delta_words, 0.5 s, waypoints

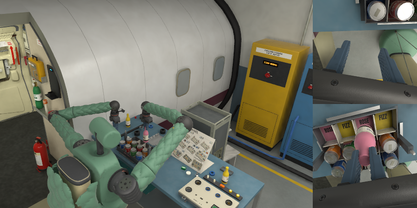R -54 1204 1886, 0 100 0, 71 0 -70, 16. L -313 1206 1887, 0 100 0, 50 0 -87, 50. Base. Camera 1447, 1 46 89, 100 -3 0

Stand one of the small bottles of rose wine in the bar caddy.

R right 1 down 63 away 1 close 16 L away 1 B500500500
